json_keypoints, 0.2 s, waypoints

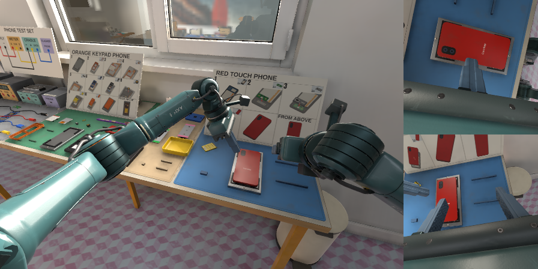R 514 -90 872, 76 6 -65, 7 -100 -1, 85. L 586 59 796, 0 -50 -87, -100 -1 0, 0. Base. Head 17 35. Camera 114 26 1169, 78 24 -57, 29 -96 0
{"right": {"points": [422.7, -96.5, 949.5, 510.1, -37.3, 872.0, 517.2, -142.0, 871.1]}, "left": {"points": [585.8, 118.5, 899.7, 576.3, 58.5, 795.7, 596.3, 58.7, 795.6]}, "base": [0.0, 0.0, 0.000], "head": [0.299, 0.607]}

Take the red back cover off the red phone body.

{"right": {"points": [430.7, -45.2, 928.9, 513.5, 11.0, 844.4, 517.9, -93.8, 844.1]}, "left": {"points": [585.5, 118.6, 900.1, 575.9, 58.5, 796.2, 595.9, 58.7, 796.1]}, "base": [0.0, -0.1, 0.000], "head": [0.298, 0.607]}
